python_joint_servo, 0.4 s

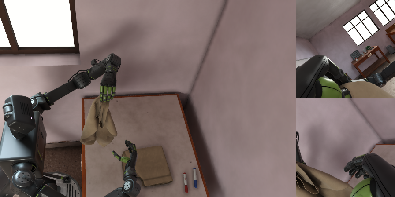R joints 69 33 -28 72 124 -81 33, 514 -117 474, -57 80 -17, 81 58 0, 72, tips 15 3 124, 21 91 126, 4 91 125, -12 92 122, -28 93 108. L joints 102 27 -42 59 141 -92 -38, 436 88 626, -17 -63 -76, 19 74 -65, 0, tips 17 -37 126, 22 -53 127, 4 -51 126, -12 -47 122, -28 -49 109. Torso joints 461. Base. Camera 399 -751 1673, 20 61 -77, 98 -16 13
right.servo_j([1.209, 0.575, -0.497, 1.250, 2.162, -1.419, 0.579])
right.gripper.move(0.072)
right.move_thumb(0.015, 0.003, 0.124)
right.move_index(0.021, 0.091, 0.126)
right.move_middle(0.004, 0.091, 0.125)
right.move_ring(-0.012, 0.092, 0.122)
right.move_little(-0.028, 0.093, 0.108)
left.servo_j([1.789, 0.474, -0.739, 1.032, 2.459, -1.611, -0.665])
left.gripper.move(0.000)
left.move_thumb(0.017, -0.037, 0.126)
left.move_index(0.022, -0.053, 0.127)
left.move_middle(0.004, -0.051, 0.126)
left.move_ring(-0.012, -0.047, 0.122)
left.move_little(-0.028, -0.049, 0.109)
torso.move(0.461)
base.move(0.000, 0.000, 0.000)

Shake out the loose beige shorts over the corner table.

right.gripper.move(0.073)
right.move_index(0.021, 0.090, 0.126)
left.servo_j([1.791, 0.473, -0.740, 1.029, 2.459, -1.613, -0.664])
left.move_thumb(0.021, -0.079, 0.102)
left.move_index(0.018, -0.026, 0.113)
left.move_middle(0.005, -0.038, 0.119)
